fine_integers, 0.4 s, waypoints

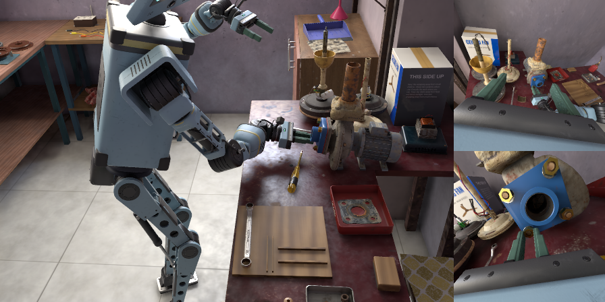R 595 -75 824, 91 -38 -17, -40 -90 -16, 18. L 491 167 1180, 64 -67 -39, -72 -69 0, 90. Base. Camera -50 -1456 1773, 18 82 -55, 97 -25 -6
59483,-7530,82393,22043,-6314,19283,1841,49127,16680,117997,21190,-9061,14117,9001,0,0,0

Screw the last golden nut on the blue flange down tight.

59387,-7727,82449,20643,-18647,22397,1367,49084,16638,118077,21214,-9002,14150,9001,-46,-50,-3
